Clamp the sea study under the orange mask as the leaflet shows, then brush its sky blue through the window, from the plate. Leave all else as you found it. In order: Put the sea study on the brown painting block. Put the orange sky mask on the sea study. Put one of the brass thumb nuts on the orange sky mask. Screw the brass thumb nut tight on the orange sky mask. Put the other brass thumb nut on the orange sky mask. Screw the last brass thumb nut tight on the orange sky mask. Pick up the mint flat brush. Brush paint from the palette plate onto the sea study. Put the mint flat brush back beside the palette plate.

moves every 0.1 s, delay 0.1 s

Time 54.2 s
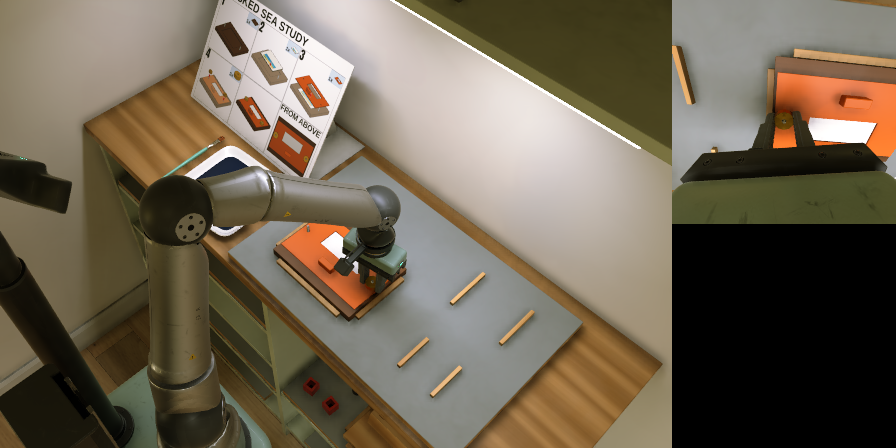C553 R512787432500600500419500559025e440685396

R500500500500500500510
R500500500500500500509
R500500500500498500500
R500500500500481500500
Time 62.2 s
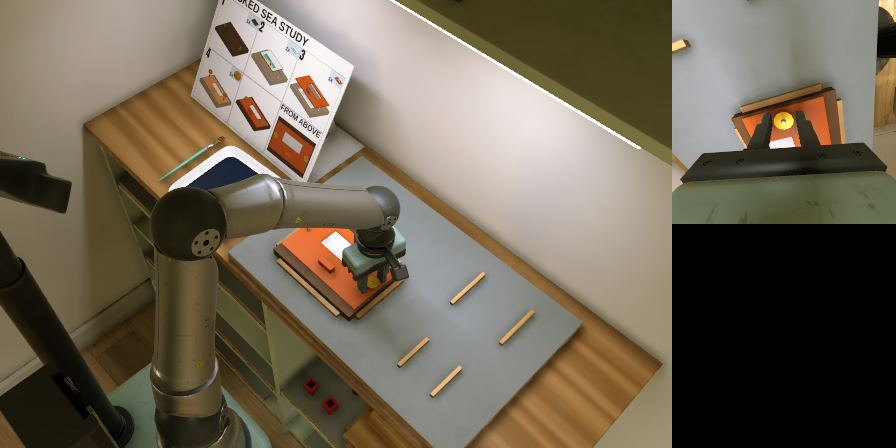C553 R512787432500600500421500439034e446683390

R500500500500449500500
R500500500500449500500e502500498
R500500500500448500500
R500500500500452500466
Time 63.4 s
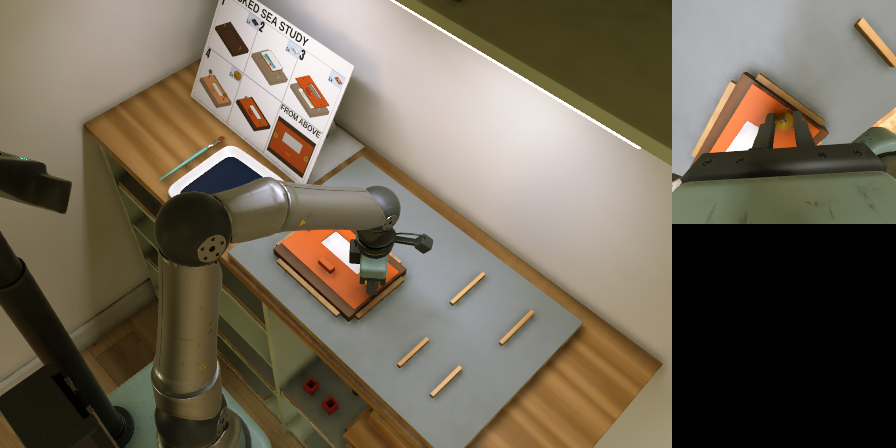C553 R512787432500600500486500401025e448683387

hold
hold
R500500500500502500520
hold
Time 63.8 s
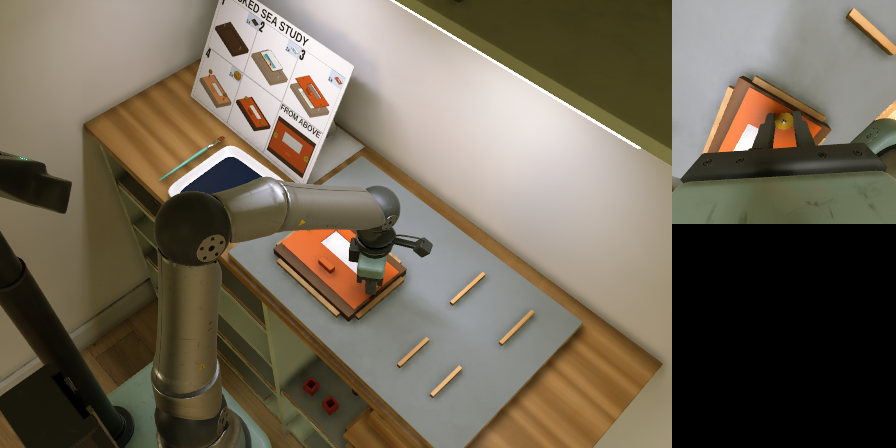C553 R512787432500600500482500402026e447683387

hold
hold
hold
hold
R500488500
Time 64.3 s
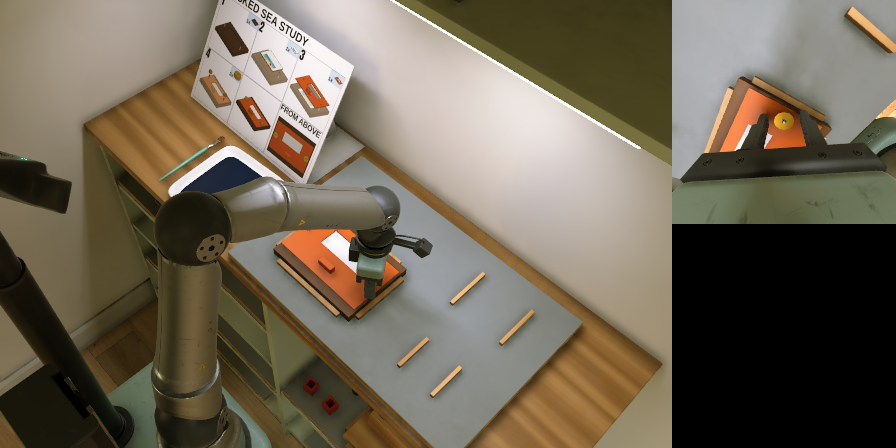C553 R512787432500600500480500402045e447683387

R501477504500497500500
R503478521500484500500
R506486541500471500500
R508494552500463500500
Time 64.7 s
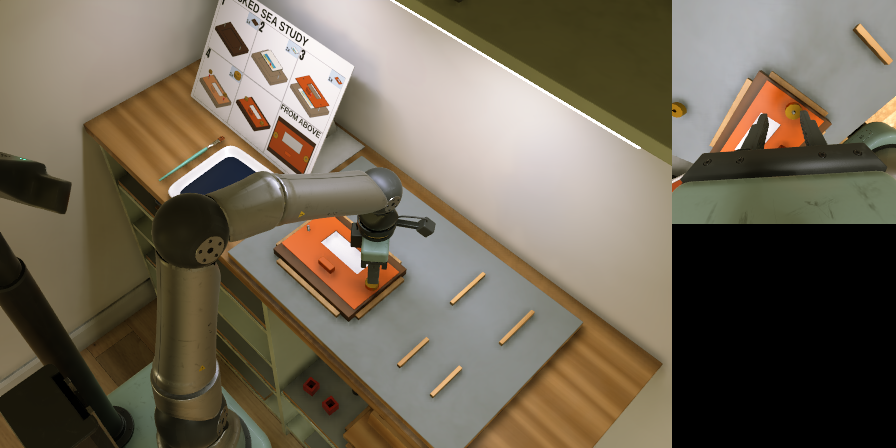C553 R513779439500600500497500400045e447683386

R509498556500459500500
R509501559500457500500
R508502559500457500500e517523540
R508502557500458500500e517525537
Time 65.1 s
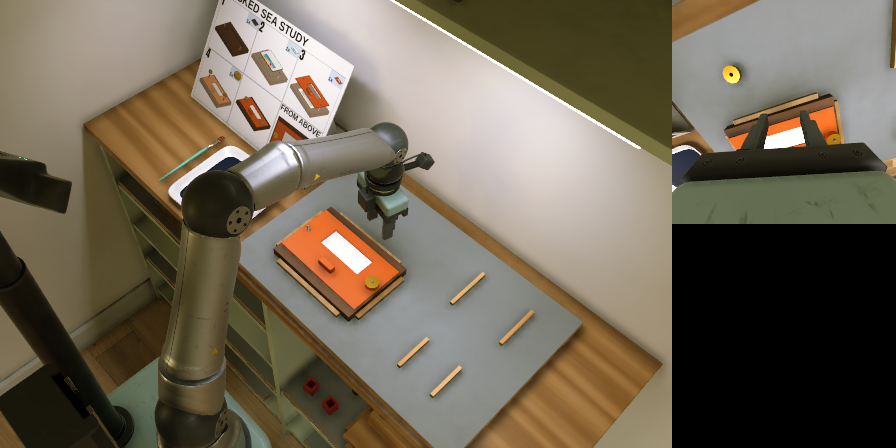C553 R516778464500600500556500417045e453690402

R508503553500461500500e519526532
R507507539501470500500e516522524
R504512525501481500500
R501511512501491500500
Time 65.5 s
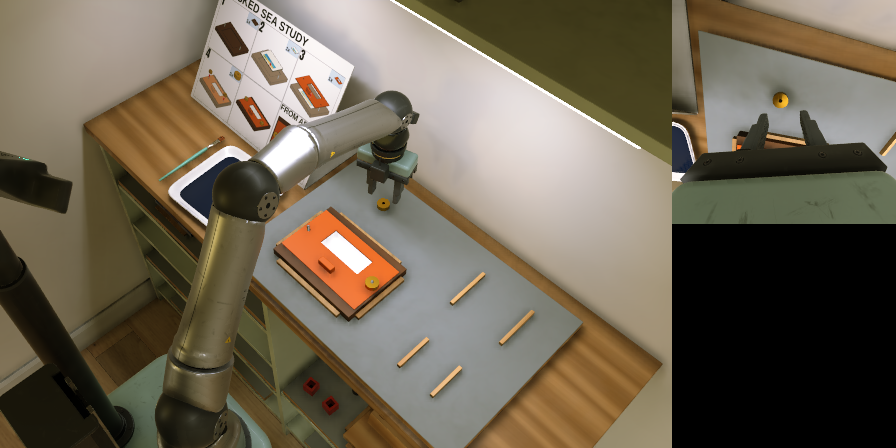C553 R519781485500600500591500458045e462702418

R501507504
hold
R500501500
hold
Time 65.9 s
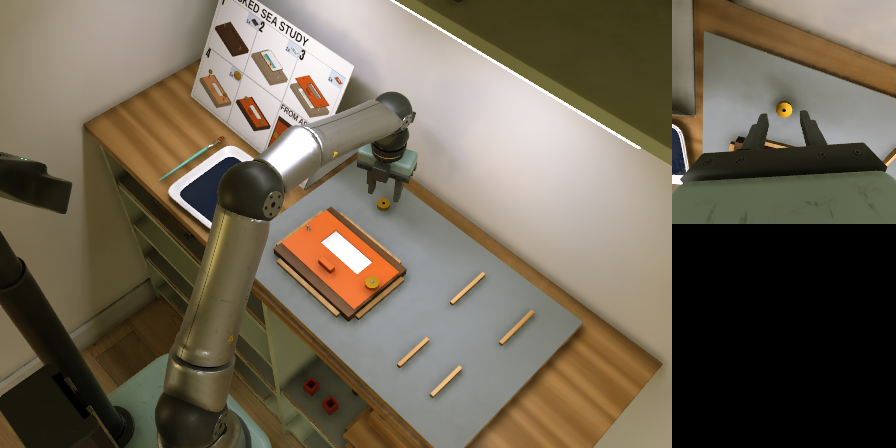C553 R519783486500600500592500460045e462703419

hold
hold
R500508500
R500516499
R500519499
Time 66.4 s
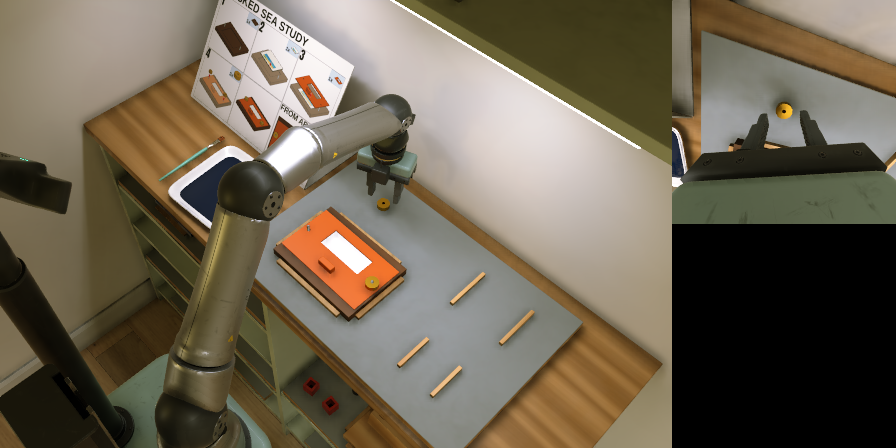C553 R519785486500600500592500460045e462703419

R500516500
R500511500
R500506500
hold
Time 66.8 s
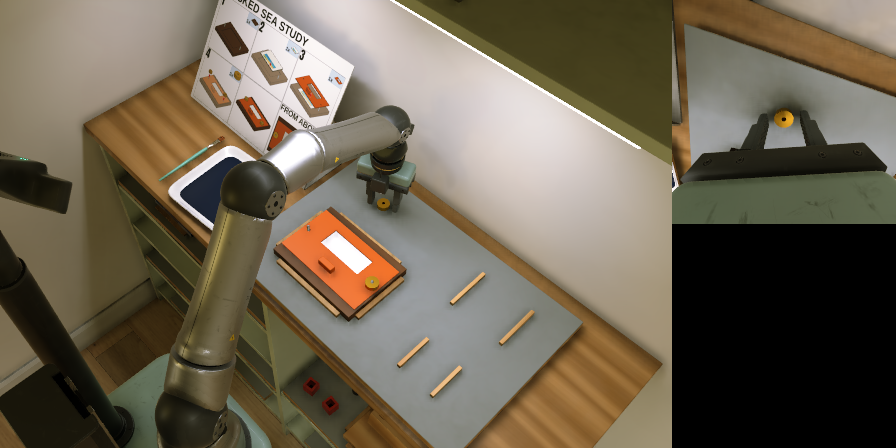C553 R519792485500600500592500460045e463705421

hold
R500499500500500500460
R500499500500500500460
R500500500500500500460
